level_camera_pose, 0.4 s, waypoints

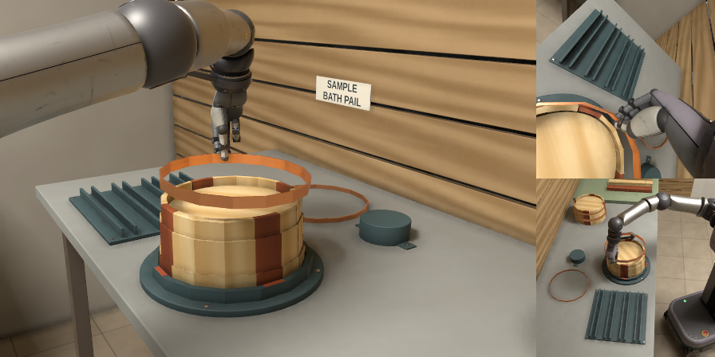R -73 231 893, 6 94 -33, -17 33 93, 0, tips 12 34 104, 20 43 104, 5 45 105, -9 36 47. Base. Camera 380, 0 29 96, 100 0 0
R482558473506594467483533593000t500500500i500500500m500500500r500500500 B500500500

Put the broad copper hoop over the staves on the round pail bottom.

R481559473508596473488528595000t508541469i495481489m498479485
